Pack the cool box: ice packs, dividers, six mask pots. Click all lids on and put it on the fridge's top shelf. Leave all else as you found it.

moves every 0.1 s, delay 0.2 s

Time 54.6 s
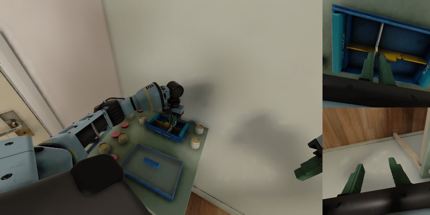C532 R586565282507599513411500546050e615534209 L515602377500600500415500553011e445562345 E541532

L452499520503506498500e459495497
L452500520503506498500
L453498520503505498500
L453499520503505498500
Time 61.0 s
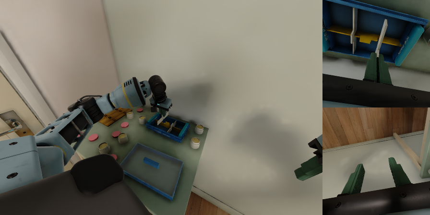C532 R586565282507599513411500546050e615533209 L503593384515596525416500554002e424559343 E541532

L500515499
L500513499
L500517500499500500500
L500519501
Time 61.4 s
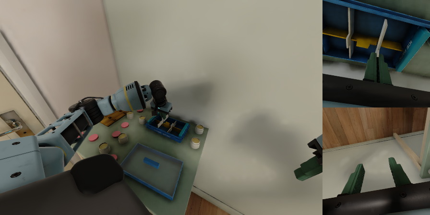C532 R586565282507599513411500546050e615534209 L503599385515595526415500553002e424561343 E541532

L501515502
hold
hold
hold
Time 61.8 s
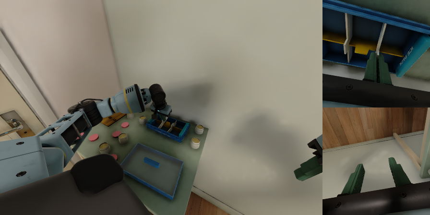C532 R586565282507599514411500546050e615534209 L503603385516595526415500553002e423562343 E541532

L501500502
L501492502
L501483502
L500479500
